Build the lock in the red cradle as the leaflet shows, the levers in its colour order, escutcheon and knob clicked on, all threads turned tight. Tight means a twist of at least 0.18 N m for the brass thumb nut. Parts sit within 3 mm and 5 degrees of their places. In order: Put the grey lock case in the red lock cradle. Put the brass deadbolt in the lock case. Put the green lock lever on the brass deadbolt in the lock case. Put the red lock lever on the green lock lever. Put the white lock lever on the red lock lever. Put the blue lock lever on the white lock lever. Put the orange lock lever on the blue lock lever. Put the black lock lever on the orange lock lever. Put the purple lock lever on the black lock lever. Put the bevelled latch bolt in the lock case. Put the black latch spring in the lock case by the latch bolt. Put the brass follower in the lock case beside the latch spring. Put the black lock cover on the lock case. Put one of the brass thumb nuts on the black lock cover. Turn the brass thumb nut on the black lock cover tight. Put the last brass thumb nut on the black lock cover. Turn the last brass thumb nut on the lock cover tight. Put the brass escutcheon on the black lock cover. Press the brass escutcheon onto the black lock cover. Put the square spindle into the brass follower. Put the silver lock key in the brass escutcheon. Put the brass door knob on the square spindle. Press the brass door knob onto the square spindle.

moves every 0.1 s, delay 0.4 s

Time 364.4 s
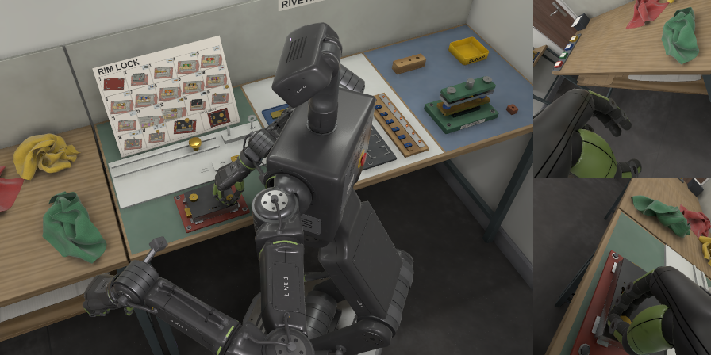C550 R465823503500600499403499474000t523545620i523555624m507564626r490543556l478542551e526793576 L413766387500600500592500461036t515479625i524428626m506428626r490460566l478461560e501731345

R501500505t492479504i501514502m499506499l501498507
R501499506501497499500t492477504i501514502m500507499l500499505
R501499505501477499500t491480502m500506499r500500502l500499503
R501499501500456499500t497492501m500503500r500500502l500500502
R500499501499449500500t499499500m500500501r500500502
R500499501499449500500t501503500m500499500r500500502
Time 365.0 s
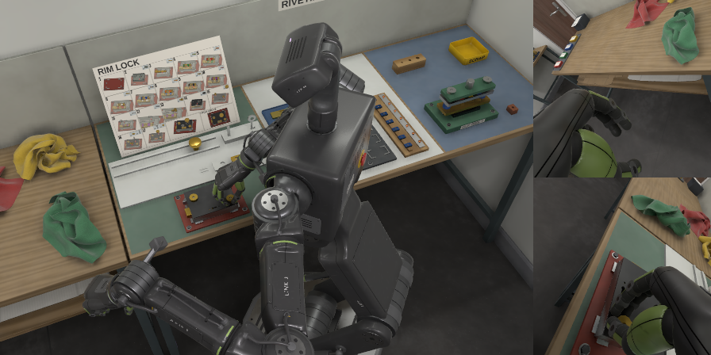C550 R465823504500600500403500474019t519532623i523565625m506568625r490541561l479540555e526792577 L413766387500600500592500461036t515479625i524428626m506428626r490460566l478461560e501731345

R500498501499449500500m500499500r500500502l500500502e470464514
R500498501499451499500r500500502
R499498501499466500500
R500498500499485500500
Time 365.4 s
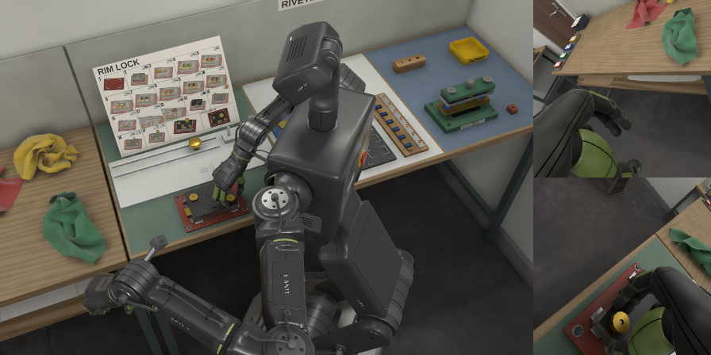C550 R465823505500600501436501423036t514521624i524571626m506572626r490541564l478539558e520778588 L413766388500600500592500461036t515479625i524428626m506428626r490460566l478461560e501731345

R502499500
hold
hold
hold
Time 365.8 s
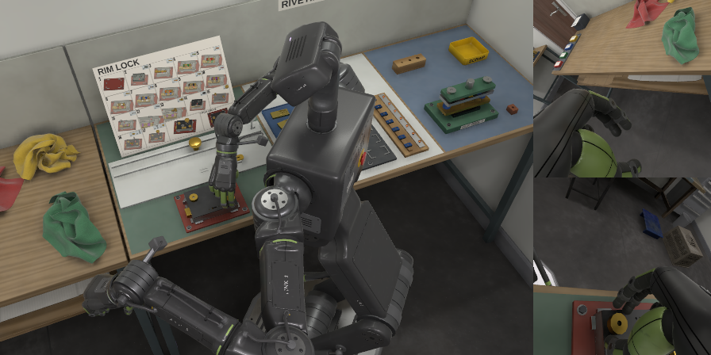C550 R464823505500600501490501401033t515523624i524571626m506571625r490540566l478539560e510770589 L412766387500600500592500461036t515479625i524428626m506428626r490460566l478461560e501731345

R499500501
R498501503t500505500i500494500m500495500
hold
R501500501i500494500m500495500
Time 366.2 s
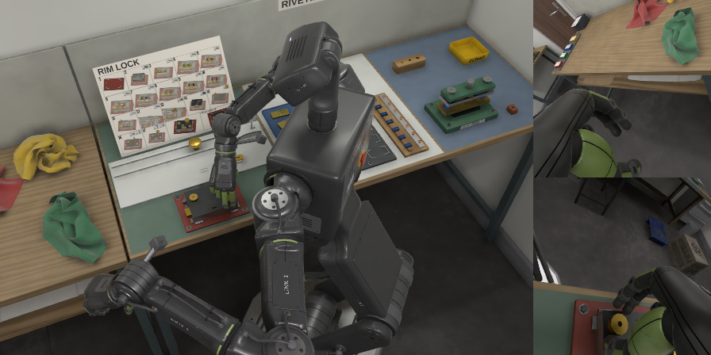C550 R465823505500600500491500400033t515523624i524571626m506571625r490541566l478539560e510770589 L413766388500600500592500461036t515479625i524428626m506428626r490460566l478461560e501731345

Rt500504500i500496500m500495500
Rt500504500i500499500m500495500
Rt500504500m500495500
Rt501503499i499495499m500498499
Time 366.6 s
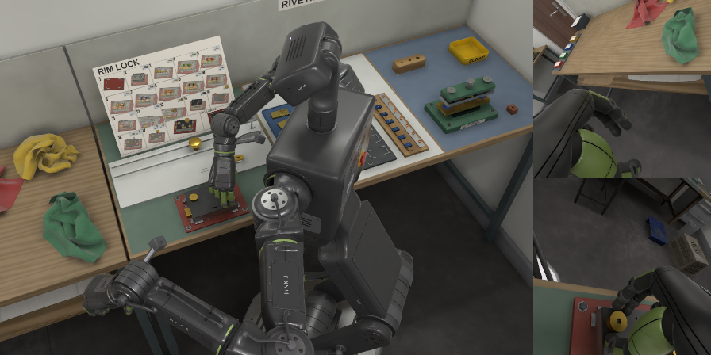C550 R464823506500600500491500400025t515527624i524567626m506567625r490541566l478539560e510770589 L413766388500600500592500461036t515479625i524428626m506428626r490460566l478461560e501731345

Rt501512496i499491497m499495497r500500498l501500498
R501500501500501500500t502520493i498488496m499491495r500500497
R501500501500507500500t502518494i499490497l501500497
R501499501500513500500m500491497r500500497
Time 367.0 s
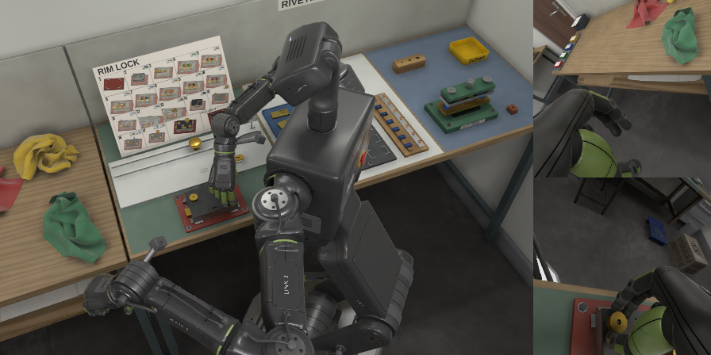C550 R464823505500600500491500400021t515529625i524565626m507564626r490541566l478539560e510770589 L413766388500600500592500461036t515479625i524428626m506428626r490460566l478461560e501731345

R501499501500516500500t502518494r500500497l501500497
R501499500500517501500t503519494i498490497m500491497
R500499500500517501500t505520493m500490496r500500497l500500498
R500499500500517500500i497490497l500500498
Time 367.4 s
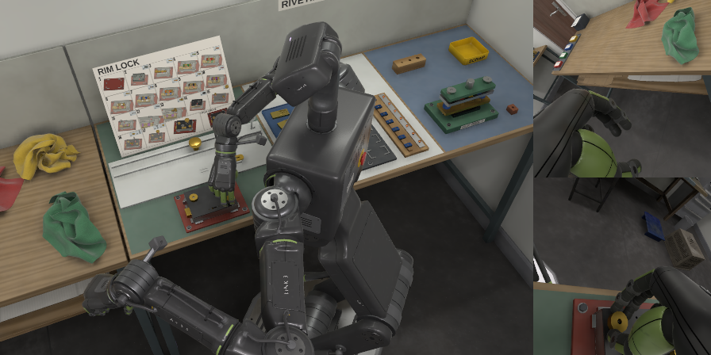C550 R464824506501600500481500402017t514531624i525562625m506563624r490540563l479539557e512771589 L413766388500600500592500461036t515479625i524428626m506428626r490460566l478461560e501731345

R500499501500517500500t508521493r500501497l500500498
R500499501500517500500t509521493l500501498
R501499500500517500500
R501499500500517501500t511521493m499490496r499501498l500501499
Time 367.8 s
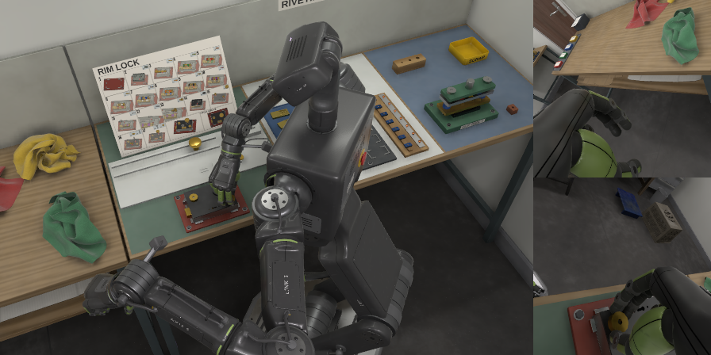C550 R464824506500600500460500408016t511531623i525561625m506563625r490540560l479539555e515772590 L413766388500600500592500461036t515479625i524428626m506428626r490460566l478461560e501731345

R501499500500518501500
R501499500500516500500
R501499500500510500500t513521493r500502499l500501499
hold
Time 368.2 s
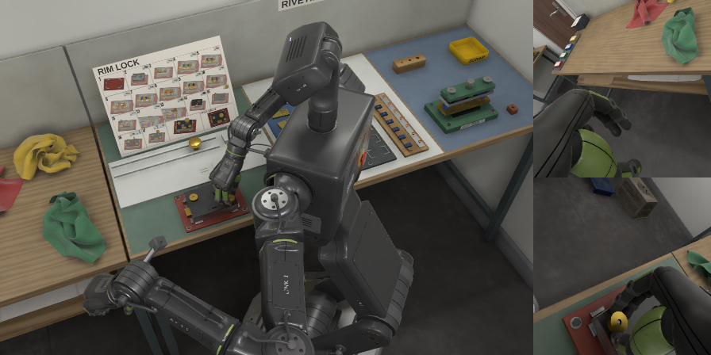C550 R464824506500600500435500424016t509531623i524561625m507563625r490541557l479540552e520777589 L413766388500600500592500461036t515479625i524428626m506428626r490460566l478461560e501731345

hold
Rt514521492i498489496
hold
R502499501
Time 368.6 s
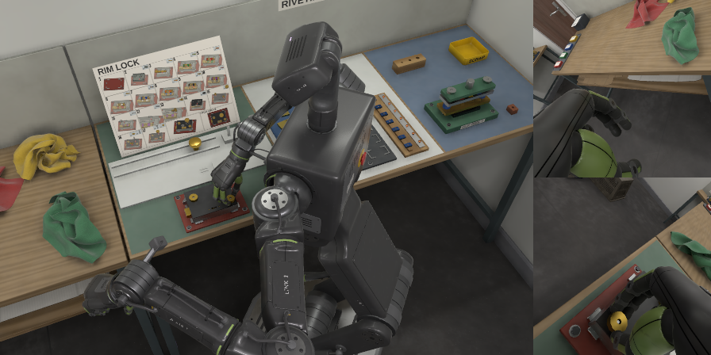C550 R464824505500600500425500434016t510531623i524561625m506563625r490543556l478541551e522780587 L413766388500600500592500461036t515479625i524428626m506428626r490460566l478461560e501731345

hold
Rt515521493
hold
R503500500
hold
R503499500500504499500
R502499500500511499500
R502500500500515500500
R503499499500516500500t515521492i496487495m499489495
R503499499500516500500e501511490
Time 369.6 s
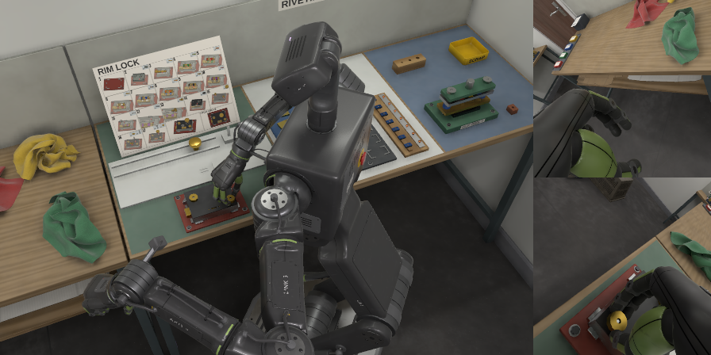C550 R464824506500600500424500435016t511532623i525562625m506563625r490543556l478542551e522781587 L412766388500600500592500461036t515479625i524428626m506428626r490460566l478461560e501731345

R503500498500516500500
R503499498500513500500m500493497
hold
Rt504520493
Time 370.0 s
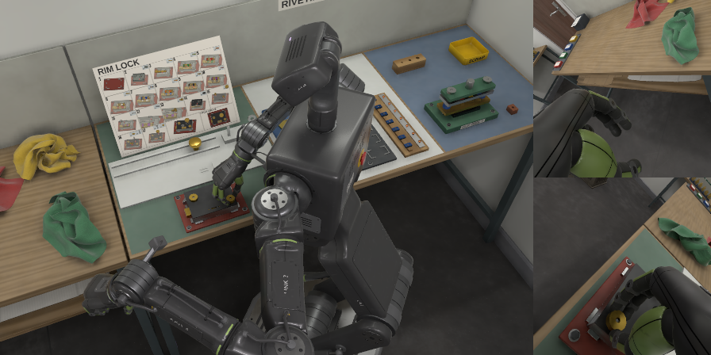C550 R464824506500600500414500449015t512532623i525563625m506561625r490543556l478542551e524784584 L412766388500600500592500461036t515479625i524428626m506428626r490460566l478461560e501731345

hold
Rt503520493
R501499500500501500500t502510497i499493498m500495498
Rt501500500i500499500m500499500
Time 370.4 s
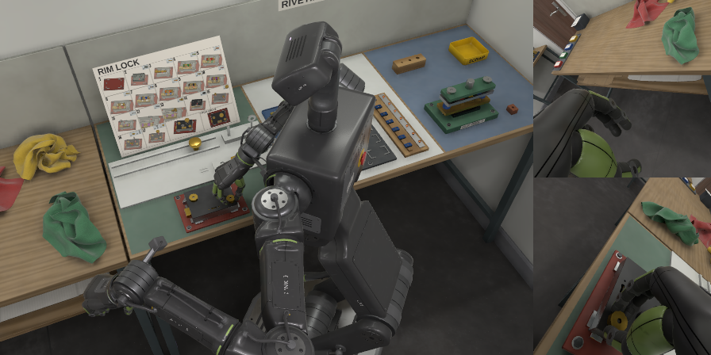C550 R464824505500600500407500464016t520532624i523563625m505562624r490543556l478542551e524788581 L413766388500600500592500461036t515479625i524428626m506428626r490460566l478461560e501731345

Rt501498500i500502500m500502500
R501498500t501496500i499504500m500504500
R501498500500490500500t500493500i499507500m500507500r500499502l500499501
R501498501500472500500t497493500i500507500m501508500r500496504l501497503
R501499502500460499500t496496500i500504500m502506500r500499505l501498505
